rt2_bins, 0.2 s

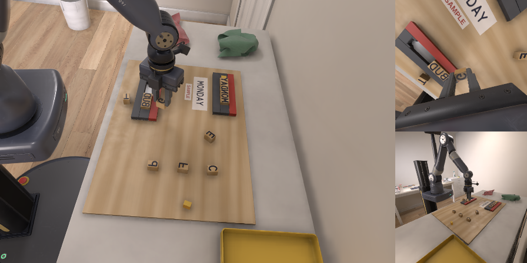R 450 54 77, 1 0 -100, 84 -55 1, 27. Camera 414 -495 647, 17 59 -79, 98 -15 10

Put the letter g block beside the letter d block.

0 112 163 125 130 128 168 211
